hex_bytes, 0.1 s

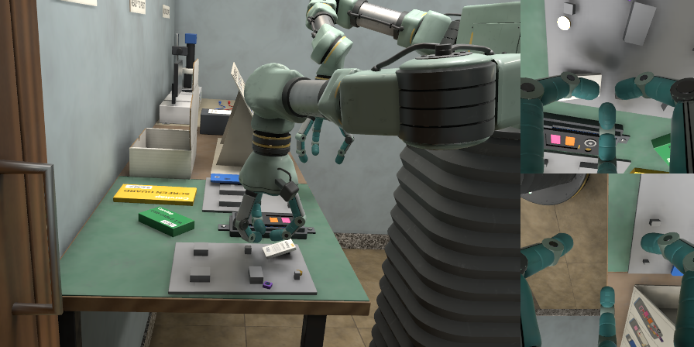R 158 268 1049, 0 100 0, -90 0 43, 76, tips 0 -46 146, 40 23 147, -39 23 147. L 29 328 702, 0 100 0, -67 0 -74, 19, tips 0 17 132, 15 -9 132, -15 -9 132. Base. Camera 1235, 2 29 96, 100 -7 0

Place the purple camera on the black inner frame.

8008008008008008007768008008008008008008008008008CD87780580181994ADDA800800800800800800800800800800800800
